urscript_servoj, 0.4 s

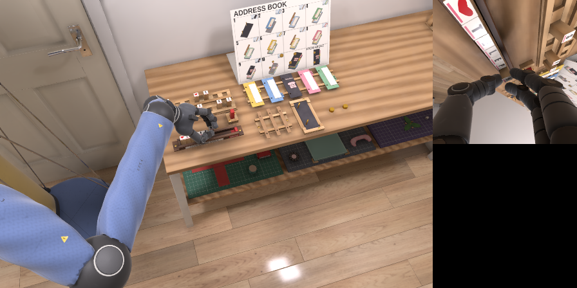R joints 53 35 -87 106 -34 -64 57, 772 -44 75, 64 7 -76, 31 89 34, 7, tips 0 -15 176, 15 18 178, -15 11 176. Torso joints 907. Base. Camera 667 -684 1067, 10 50 -86, 98 -22 -2
servoj([0.9190, 0.6049, -1.5146, 1.8452, -0.5999, -1.1141, 0.9867])
rq_move(244)
set_thumb([0.000, -0.015, 0.176])
set_index([0.015, 0.018, 0.178])
set_middle([-0.015, 0.011, 0.176])
set_torso([0.907])
set_base([0.000, 0.000, 0.0000])

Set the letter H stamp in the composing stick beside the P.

servoj([0.9299, 0.6048, -1.5692, 1.8288, -0.5232, -1.1012, 0.9562])
rq_move(255)
set_thumb([0.000, -0.009, 0.174])
set_index([0.015, 0.009, 0.175])
set_middle([-0.015, 0.011, 0.175])
